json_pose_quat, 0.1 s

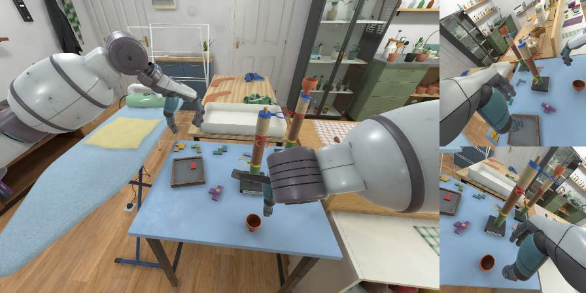R 568 -21 947, -1 0 -100, 100 -9 -1, 64, tips 21 16 153, 34 100 155, 9 100 155. L 671 290 1089, -1 0 -100, -81 58 1, 58, tips 22 -19 153, 33 -98 154, 9 -97 154. Head 18 38. Camera 223 26 1388, 75 24 -61, 31 -95 0
{"right": {"position": [0.568, -0.021, 0.947], "rotation": [0.003, -0.738, -0.675, 0.003], "gripper": 0.064, "thumb": [0.021, 0.016, 0.153], "index": [0.034, 0.100, 0.155], "middle": [0.009, 0.100, 0.155]}, "left": {"position": [0.671, 0.290, 1.089], "rotation": [0.004, 0.457, -0.890, -0.003], "gripper": 0.058, "thumb": [0.022, -0.019, 0.153], "index": [0.033, -0.098, 0.154], "middle": [0.009, -0.097, 0.154]}, "head": [0.311, 0.659]}

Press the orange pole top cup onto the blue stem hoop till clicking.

{"right": {"position": [0.560, -0.006, 0.892], "rotation": [0.003, -0.752, -0.659, 0.002], "thumb": [0.022, 0.016, 0.153], "middle": [0.009, 0.100, 0.154]}, "left": {"position": [0.672, 0.289, 1.089], "index": [0.033, -0.097, 0.154]}}
